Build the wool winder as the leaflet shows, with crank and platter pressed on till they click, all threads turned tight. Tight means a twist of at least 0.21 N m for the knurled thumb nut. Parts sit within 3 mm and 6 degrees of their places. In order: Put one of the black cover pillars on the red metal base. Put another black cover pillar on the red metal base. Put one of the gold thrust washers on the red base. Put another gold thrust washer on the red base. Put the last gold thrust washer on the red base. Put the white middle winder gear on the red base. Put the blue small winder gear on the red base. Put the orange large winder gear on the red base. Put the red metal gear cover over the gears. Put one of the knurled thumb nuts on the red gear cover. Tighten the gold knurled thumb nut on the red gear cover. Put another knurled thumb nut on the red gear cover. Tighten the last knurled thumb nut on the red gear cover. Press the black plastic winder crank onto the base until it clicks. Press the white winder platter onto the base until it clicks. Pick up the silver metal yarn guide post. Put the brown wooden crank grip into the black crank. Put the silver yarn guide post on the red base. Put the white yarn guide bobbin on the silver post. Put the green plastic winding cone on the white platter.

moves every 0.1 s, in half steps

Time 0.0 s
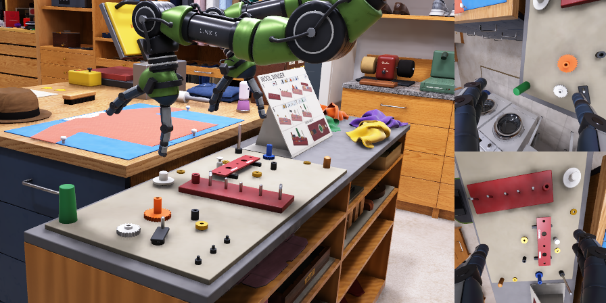C516 R508572590500600500412500548126t500425646i512574647m488574647e569485569 L453571519458588523577548458126t500575645i512426647m488426647e540514472

R508496497 L503498498t500499500i500501500m500501500
R504500500504508502500e504508500 L511496488500508500500t500491500i500509500m500509500
R495508503510520508500 L524494471499522498500t500488500i500512500m500512500
R493518504516538511500 L542492450498542504500t500489500i500511500m500511500
R493522504523556514500 L556490432494564513500t500489500i500511500m500511500
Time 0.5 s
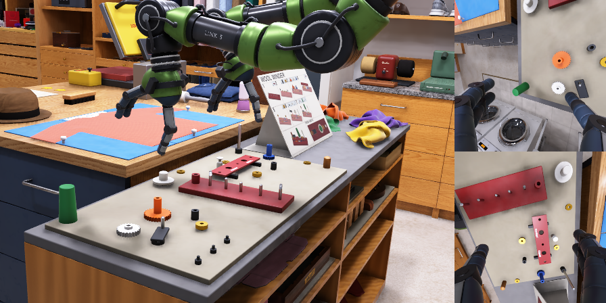C516 R506574591497600506419494559126t500425646i512574647m488574647e571490568 L457570514461588528570548447107t500563646i512439647m488439647e543518469

R503522498524572516500 L566490424489580516500t500489500i500511500m500511500
R515518490522582517500 L567488423481590514500t500489500i500511500m500511500
R532510480518586517500 L563488428470592509500t500489500i500511500m500511500
R546502469512590516500 L560490430461592501500t500489500i500511500m500511500
R567492453504590514500 L558490431455590493500t500489500i500511500m500511500
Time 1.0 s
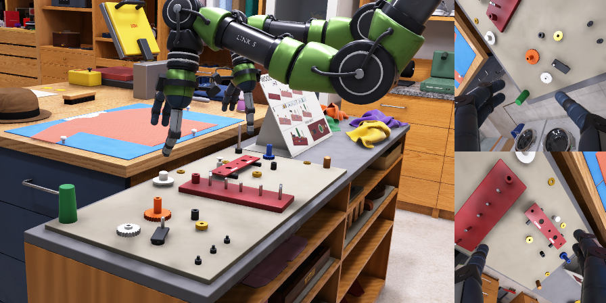C516 R510577588495597523467477591126t500425646i512574647m488574647e586512562 L470569499476591534519539410074t500546646i512455647m488455647e556528460

R585480440496592512500t500501500i500499500m500499500 L560488430451588486500t500489500i500511500m500511500
R602468425489588509500t500509500i500491500m500491500 L565486427451586481500t500489500i500512500m500512500
R611456417484582508500t500512500i500488500m500488500 L572486420454584479500t500488500i500512500m500512500
R612450411480572505500t500511500i500489500m500489500 L571486421461576482500t500488500i500512500m500512500
R609448413477562505500t500510499i500490499m500490499 L565488427470564490500t500491500
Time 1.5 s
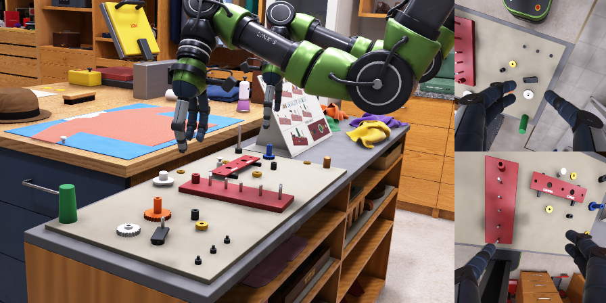C516 R531570572501599516525485596106t500438646i512561647m488561647e612531552 L484566483501599511466510407040t500529646i512472647m488472647e563532457

R595452422478550502500t500511500i500489500m500489500 L547492447482544497500t500491497i500507498m500507498
R577460438481538500500t500511500i500489500m500489500 Lt500496500i500504500m500504500
R552472458487524498500t500512500i500488500m500488500 L511498488t500492498i500506499m500506499
R528486478t500511500i500489500m500489500 Lt500483494i500513496m500513496
Rt500511500i500489500m500489500 Lt500497499i500503499m500503499
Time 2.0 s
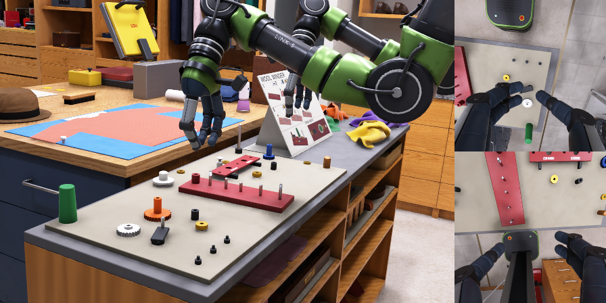C516 R543563562502600505545494589072t500455646i512544647m488544647e626536547 L488566477503600505453505412013t500513642i512484644m488484644e570534454

Rt500511500i500488500m500488500 Lt500505502i500498501m500498501
Rt500512500i500488500m500488500
Rt500512500i500488500m500488500
Rt500512500i500488500m500488500
Rt500503500i500499500m500499500
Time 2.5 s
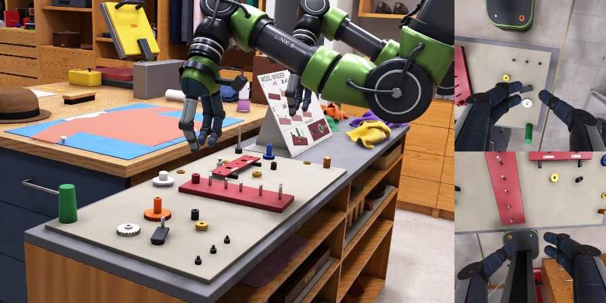C516 R544563561503600505545494589038t500472646i512527647m488527647e627536546 L488566477503600505453505412025t500522645i512479646m488479646e570534454

R503498501t500510497i500492498m500492498
Rt500505500i500495500m500495500 L503498501
Rt500505500i500495500m500495500
Rt500501500i500499500m500499500 L504498500
Rt500513495i500489497m500489497
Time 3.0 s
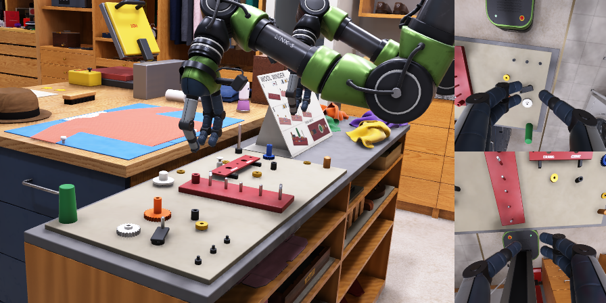C516 R544563562503600505545494589027t500478645i512522646m488522646e627536546 L488566478503600505453505412025t500522645i512479646m488479646e570534454

Rt500501500i500499500m500499500
Rt500507498i500494499m500494499
Rt500494503i500504502m500504502 B501499500
Ri500503501m500503501 B505494500
B511484499
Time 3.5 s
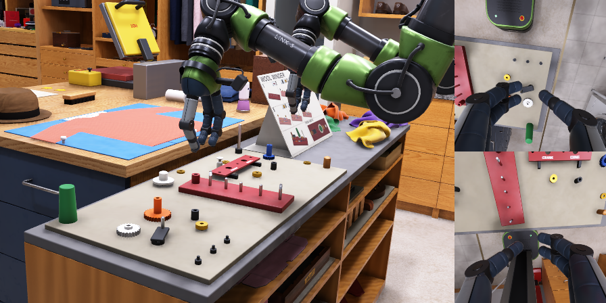C516 R543563563503600506545494589023t500479645i512520646m488520647e626536548 L488566479503600505453506412025t500522645i512479646m488479646e570534455

B519473498
B526463497
B531456496
B535451496
B536449496
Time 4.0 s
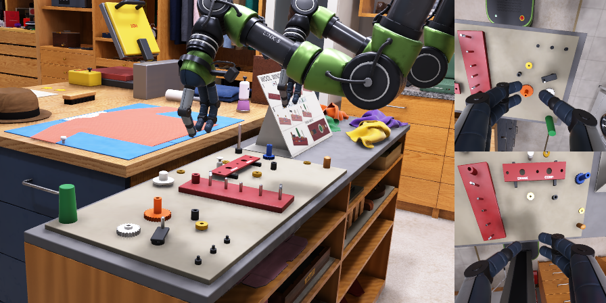C516 R541563593503600505547494588025t500478646i512521647m488521647e624536573 L485566510503600504451505413025t500522645i512479646m488479646e566534481

B535450496
R505496492 B533453497
B530459497
B524466497
R501498494500500500500 B517476498
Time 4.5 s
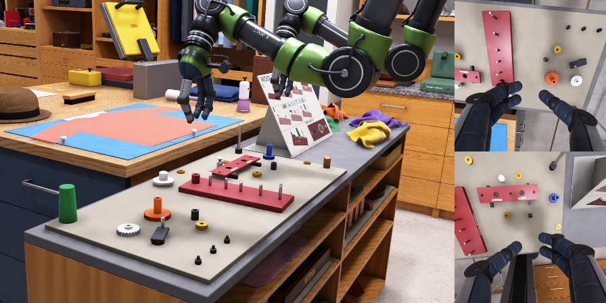C516 R540563622503600505548495588025t500478646i512521647m488521647e622536602 L482566539503600504450505413025t500522645i512479646m488479646e563535511

B510486499
hold
hold
hold
hold
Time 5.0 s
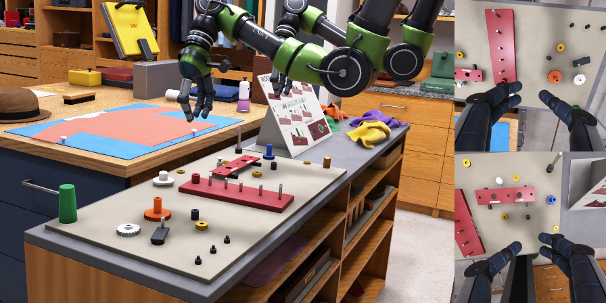C516 R540563622503600505548494588025t500478646i512521647m488521647e622536606 L482566540503600505450506413025t500522645i512479646m488479646e563535515

hold
hold
hold
hold
hold
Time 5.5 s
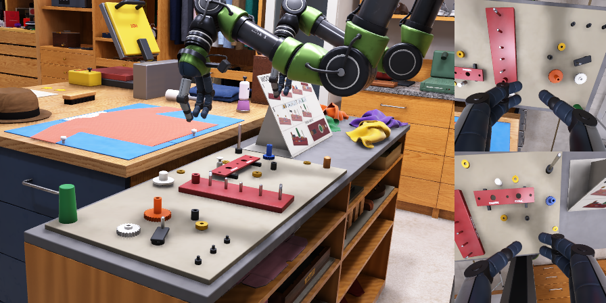C516 R539563624503600505548495588025t500478646i512521647m488521647e622536606 L482566541503600505450505413025t500522645i512479646m488479646e563534515

hold
hold
hold
hold
R503502501 L503500501
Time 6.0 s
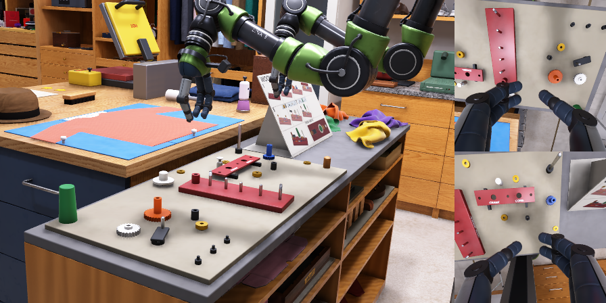C516 R539563623503600505548494588025t500478646i512521647m488521647e622536606 L482566541503600505450505413025t500522645i512479646m488479646e563534515

R503508501e498510501 L503508501e498510501
R503522498e498522501 L503522498e498522501
R503536498e498538501 L503536498e498538501
R502550499e498548501 L502550499e498548501
R502562499e500554500 L502562499e500554500
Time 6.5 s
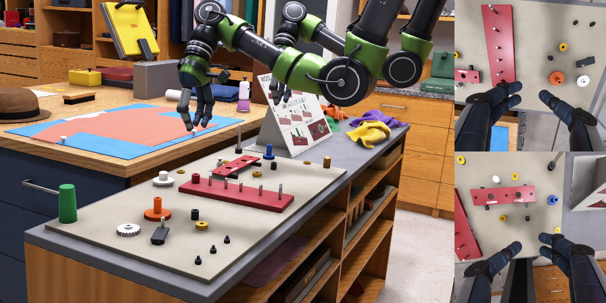C516 R540570623503600505548494588025t500478646i512521647m488521647e622541606 L482572541503600505450505413025t500522645i512479646m488479646e563540515

R502564499e500556500 L502564499e500556500
R502560499e500556500 L502560499e500556500
R502556499e498554501 L502554499e498554501
R503554501e498554501 L503552501e498554501
R503554501e498554501 L503554501e498554501
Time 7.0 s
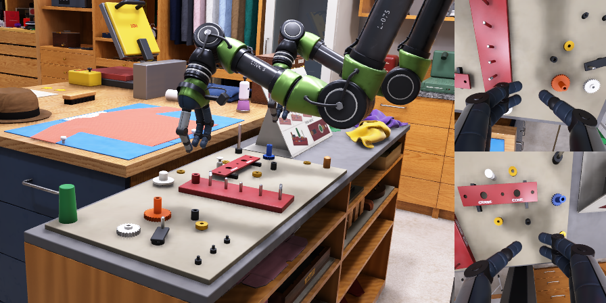C516 R540582623503600505548494588025t500478646i512521647m488521647e622553606 L482585541503600505450505413025t500522645i512479646m488479646e563551515

R503554501e498554501 L503554501e498554501
R502554499e498554501 L502554499e498554501
R502552499e498554501 L502552499e498554501
R502552499e497554502 L502552499e498554501
R502552499e498554501 L502552499e498554501
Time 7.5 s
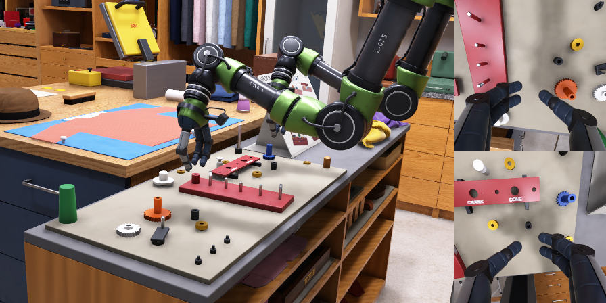C516 R540594623503600505548494588025t500478646i512521647m488521647e622564606 L482596541503600505450505413025t500522645i512479646m488479646e563562515

R502552499e497554502 L502552499e498554501
R502552499e498554501 L502552499e498554501
R502552499e498554501 L502552499e498554501
R503546501e497554502 L503546501e497554502
R503536501e494548502 L503534501e495548503
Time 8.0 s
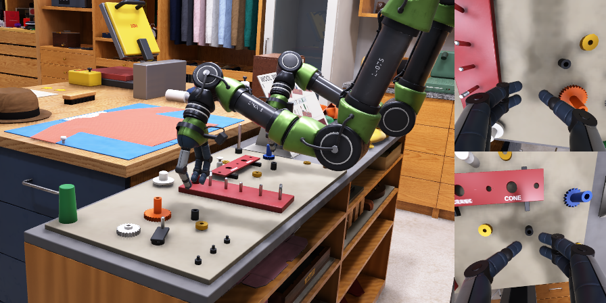C516 R540605623503600505548494588025t500478646i512521647m488521647e622575606 L482607541503600505450505413025t500522645i512479646m488479646e563574515

Re494532502 L503520501e495532503
L502508499
hold
L502500499
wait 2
L505504478500514500500
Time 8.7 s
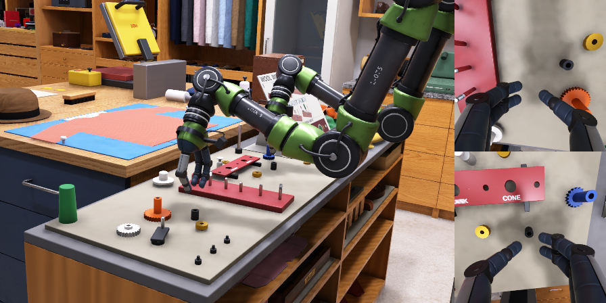C516 R540606623503600505548494588025t500478646i512521647m488521647e622579606 L482609541503600505450505413025t500522645i512479646m488479646e563578515

R502500499 L506508455500530500500
L510514428502552499500
L510516414502568499500
L510518414502566499500
L508514425500556500500
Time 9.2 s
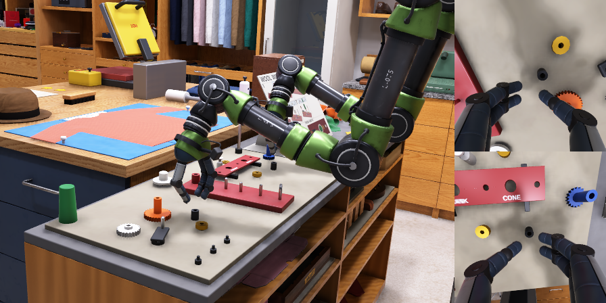C516 R540606623503600505548495588025t500478646i512521647m488521647e622579606 L484611528506600504424507435025t500522645i512479646m488479646e571580508

L506510451501536502500
L504504473
hold
hold
hold
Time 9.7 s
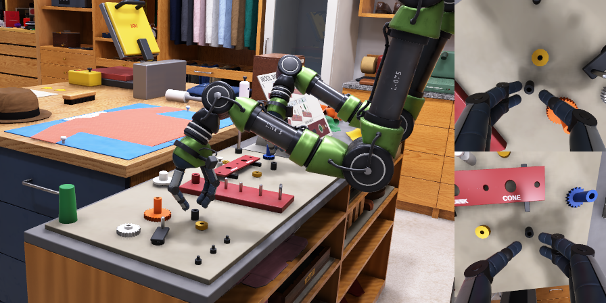C516 R540606623503600505548494588025t500478646i512521647m488521647e622579606 L484613521506600504415507448025t500522645i512479646m488479646e575581506

L503506501
L501512502499498498500
L501520502
L500524500
L500524500
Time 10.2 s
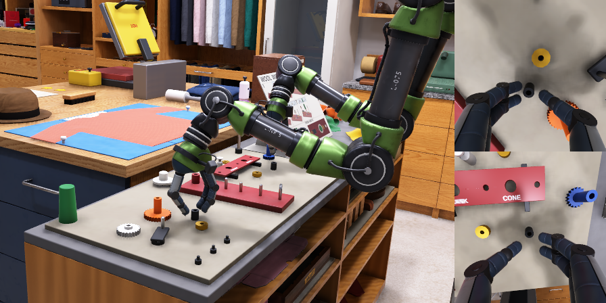C516 R540606623503600505548494588025t500478646i512521647m488521647e622579606 L484616522507600504415507447025t500522645i512479646m488479646e575581506

L502522499
L503516501
L503510501
hold
hold
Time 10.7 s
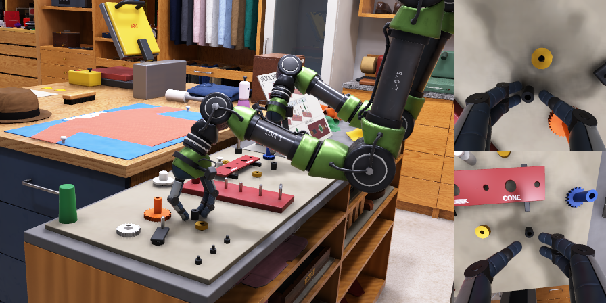C516 R540606623503600505548494588025t500478646i512521647m488521647e622579606 L484619522507600503415507447025t500522645i512479646m488479646e576581505

L502500499
Lt500496500i500504500m500504500
hold
Lt500496500i500504500m500504500
Lt500495500i500504500m500504500
Lt500495500i500504500m500504500
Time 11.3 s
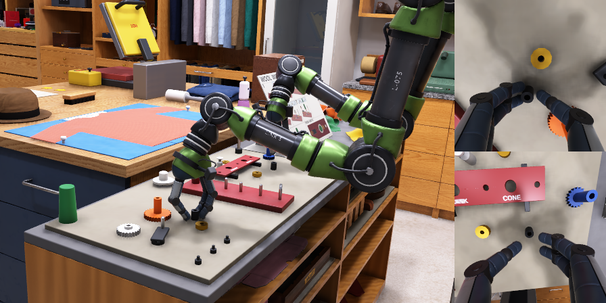C516 R540606623503600505548494588025t500478646i512521647m488521647e622579606 L484619521506600503415507447016t500517645i512484646m488484646e576581505

Lt500495500i500504500m500504500
Lt500495500i500504500m500504500
Lt500495500i500504500m500504500
Lt500499500i500505500m500505500
Lt500497498i500501499m500501499
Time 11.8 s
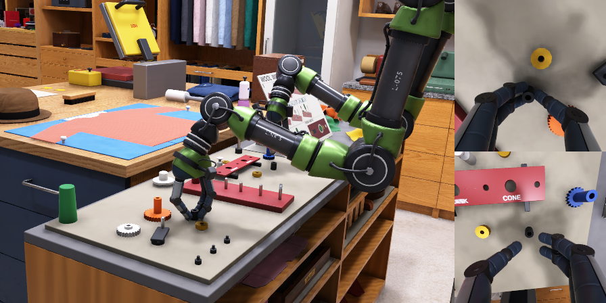C516 R540606623503600505548494588025t500478646i512521647m488521647e622579606 L484619521506600503415507447009t500514646i512488647m488488647e576581505

Lt500494497i500504498m500504498
Lt500489495i500506497m500506497
Lt500490496
hold
Lt500492497i500507497
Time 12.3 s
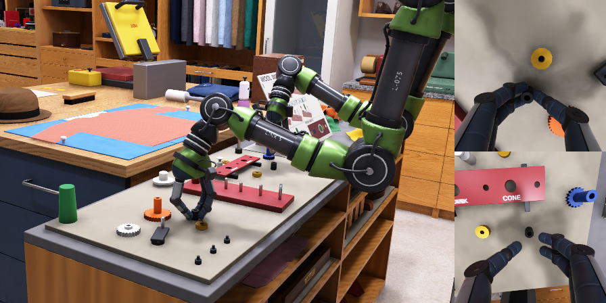C516 R540606623503600505548494588025t500478646i512521647m488521647e622579606 L484619521507600504415507447007t500512645i512488646m488488646e576581505

hold
hold
L502482499
L502464503
L503448515
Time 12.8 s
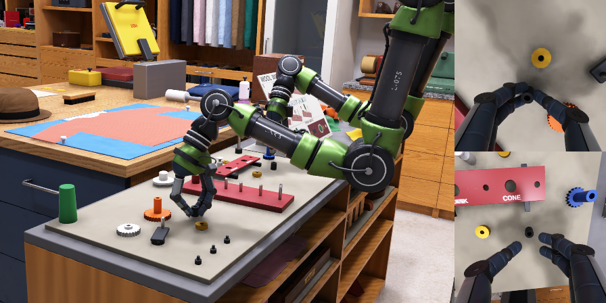C516 R540606623503600505548494588025t500478646i512521647m488521647e622579606 L484616522506600504415507447007t500512645i512488646m488488646e576581505

L508442533
L512444569
L518448603
L522458632501500497500
L526468648
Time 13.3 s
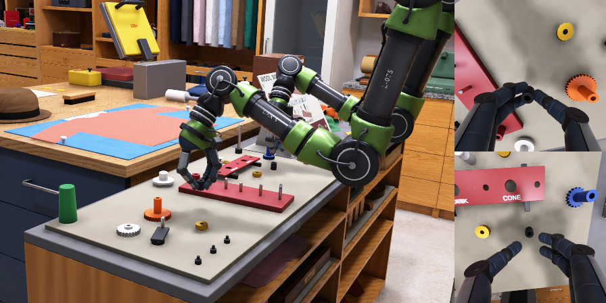C516 R540606623503600505548494588025t500478646i512521647m488521647e622579606 L487606539507600503415507447007t500512645i512488646m488488646e571580510

L528478654501500494500
L527484650
L523490629
L518494600
L512498562
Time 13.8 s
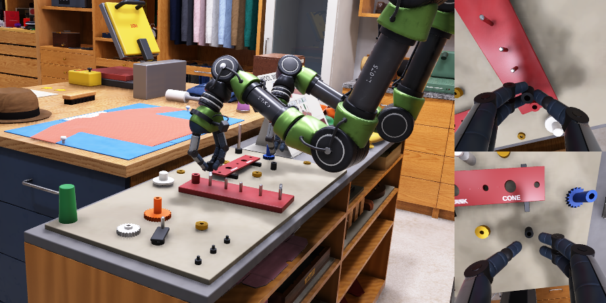C516 R540606623503600505548494588025t500478646i512521647m488521647e622579606 L491604567509600503415509447006t500512645i512488646m488488646e564577522

L508498531
L504498509
hold
hold
Lt500493497m500507497
hold
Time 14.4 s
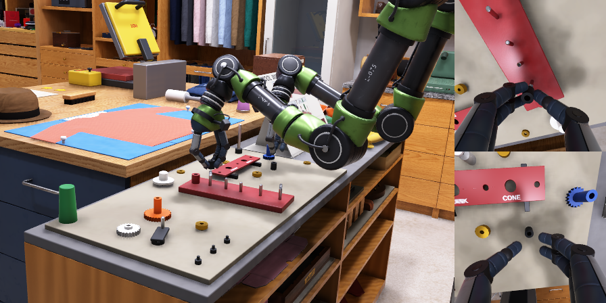C516 R540606623503600505548495588025t500478646i512521647m488521647e622579606 L491603569509600504415510447006t500512645i512488646m488488646e563576523

L501502497501502502500
L501506497504502502500
L501508497
L499510498
L499510498
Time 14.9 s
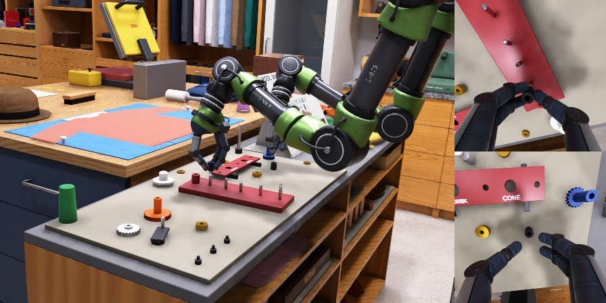C516 R540606623503600505548495588025t500478646i512521647m488521647e622579606 L491605569508600505415510448007t500512645i512488646m488489646e564577522

L500512500
L502516499
L502520499
L502524499
L502528499
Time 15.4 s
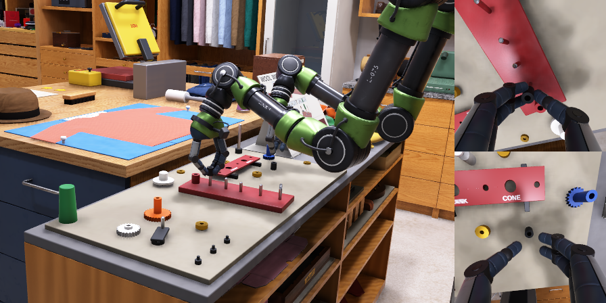C516 R540606623503600505548495588025t500478646i512521647m488521647e622579606 L491609569508600505415510448006t500512645i512488646m488489646e565577522

L502530499
L502532499
L502528499t500496499i500503499m500503499
L502522499t500501500i500501500m500501500
L502514499t500502500i500499500m500499500
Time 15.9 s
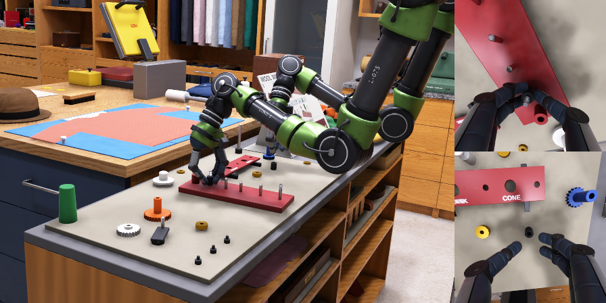C516 R540606623503600505548495588025t500478646i512521647m488521647e622579606 L491615569508600505415510448008t500513645i512488646m488488646e566577521

Lt500503500i500497500m500497500
Lt500504500i500496500m500496500
hold
Lt500505501i500497500m500497500
Lt500505501i500499500m500499500
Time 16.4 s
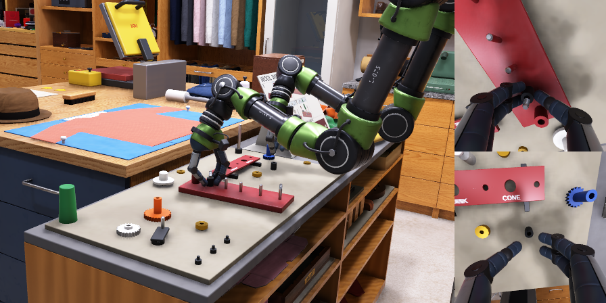C516 R540606623503600505548495588025t500478646i512521647m488521647e622579606 L491615569508600505415510448013t500514644i512484646m488484646e566578521

R502500499 L502498499
R499512498 L502480499t500506502
R499524498502500499500 L501460497t500510502i500496500m500496500
R498534497 L499436498t500515501i500487500m500487500
R498536497 L498424494t500518500i500481500m500481500
